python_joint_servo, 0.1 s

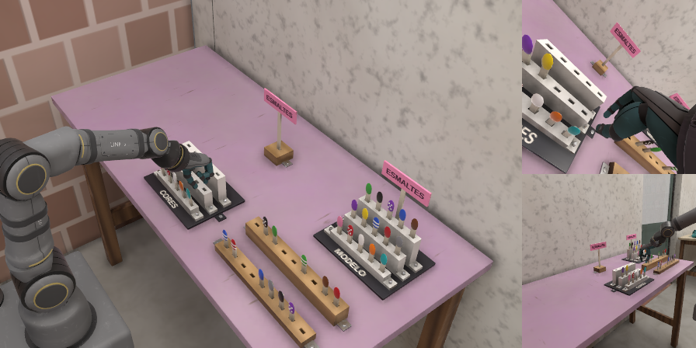R joints 3 -2 20 121 -28 24 42, 478 102 114, 6 1 -100, 100 -5 6, 7, tips 13 25 105, 13 54 106, 5 36 62. Torso joints 452. Base. Camera -12 -828 1046, 44 61 -66, 81 -58 0
arm.servo_j([0.052, -0.035, 0.343, 2.111, -0.485, 0.426, 0.725])
arm.gripper.move(0.007)
arm.move_thumb(0.013, 0.025, 0.105)
arm.move_index(0.013, 0.054, 0.106)
arm.move_middle(0.005, 0.036, 0.062)
torso.move(0.452)
base.move(0.000, 0.000, 0.000)

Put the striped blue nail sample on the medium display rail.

arm.servo_j([0.096, -0.081, 0.150, 2.191, -0.095, 0.367, 0.155])
arm.move_index(0.013, 0.053, 0.106)
